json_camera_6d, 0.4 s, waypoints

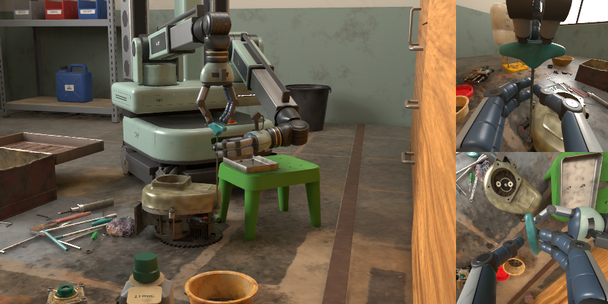R -29 -92 1499, 0 98 21, 91 -8 40, 24, tips 0 -21 146, 12 20 147, -12 20 147. L -23 -10 1521, -92 19 -35, -39 -19 90, 0, tips 0 9 146, 12 -8 147, -12 -8 147. Camera 585, 0 -98 -21
{"right": {"position": [-0.029, -0.092, 1.499], "rotation": [-0.407, -0.194, 0.893, 0.913, -0.082, 0.399], "gripper": 0.024, "thumb": [0.000, -0.021, 0.146], "index": [0.012, 0.020, 0.147], "middle": [-0.012, 0.020, 0.147]}, "left": {"position": [-0.023, -0.010, 1.521], "rotation": [-0.099, -0.963, -0.250, -0.388, -0.193, 0.901], "gripper": 0.000, "thumb": [0.000, 0.009, 0.146], "index": [0.012, -0.008, 0.147], "middle": [-0.012, -0.008, 0.147]}}

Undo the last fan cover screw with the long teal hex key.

{"right": {"position": [-0.030, -0.100, 1.498], "rotation": [0.483, -0.186, 0.856, 0.875, 0.105, -0.472], "gripper": 0.025, "thumb": [0.000, -0.022, 0.146], "index": [0.012, 0.021, 0.147], "middle": [-0.012, 0.021, 0.147]}, "left": {"position": [-0.023, -0.010, 1.521], "rotation": [-0.099, -0.963, -0.250, -0.388, -0.194, 0.901], "gripper": 0.000, "thumb": [0.000, 0.003, 0.143], "index": [0.012, -0.004, 0.145], "middle": [-0.012, -0.004, 0.145]}}
